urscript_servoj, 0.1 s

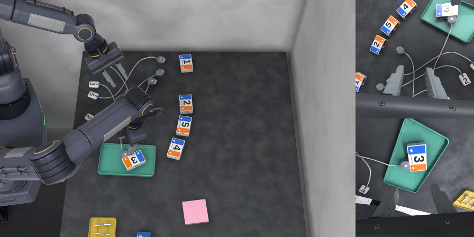R joints 11 43 40 83 140 -91 21, 466 -150 130, -24 -7 -97, 32 -95 -1, 56. L joints -74 30 -67 108 31 42 95, 467 58 192, 36 -30 -88, -92 -29 -28, 37. Torso joints 448. Camera 529 -966 1662, 6 50 -86, 99 -14 -1
servoj([0.1918, 0.7456, 0.7042, 1.4512, 2.4370, -1.5804, 0.3586]) # right
rq_move(124) # right
servoj([-1.2902, 0.5187, -1.1672, 1.8794, 0.5453, 0.7338, 1.6657]) # left
rq_move(170) # left
set_torso([0.448])

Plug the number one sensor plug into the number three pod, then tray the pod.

halt
